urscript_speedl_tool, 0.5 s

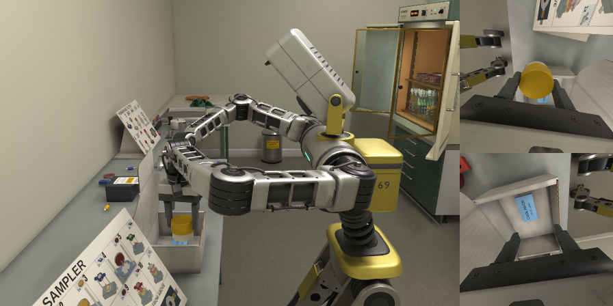R -150 539 1148, -1 97 -24, 100 1 -1, 69. L -137 506 967, 0 100 0, -98 0 19, 61. Base. Camera 687, 0 30 95, 100 1 0

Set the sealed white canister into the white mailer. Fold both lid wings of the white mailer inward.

speedl(in_tool([0.001, 0.000, -0.002, 0.00, 0.00, 0.00]), a=5) # right
rq_move(95) # right
speedl(in_tool([-0.137, 0.064, 0.009, 0.00, 0.01, -0.31]), a=5) # left
rq_move(137) # left
set_base([0.000, 0.000, 0.000])
